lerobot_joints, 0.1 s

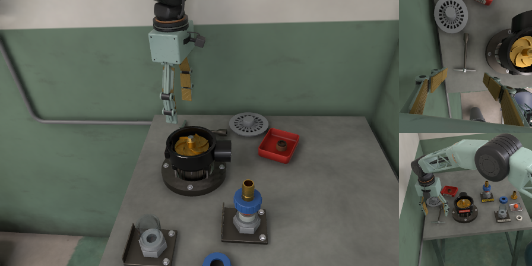R joints -46 74 44 0 63 59, 774 768 899, -1 -1 -100, -22 -98 2, 118. Torso joints 257. Camera 941 -37 1426, -11 78 -61, 99 9 -6
{"j1.pos": -46.0, "j2.pos": 74.3, "j3.pos": 43.6, "j4.pos": -0.3, "j5.pos": 63.0, "j6.pos": 58.8, "grip.pos": 67, "t1.pos": 256.7}

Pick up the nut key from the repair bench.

{"j1.pos": -45.8, "j2.pos": 74.9, "j3.pos": 45.2, "j4.pos": 0.3, "j5.pos": 59.9, "j6.pos": 53.8, "grip.pos": 67, "t1.pos": 256.8}
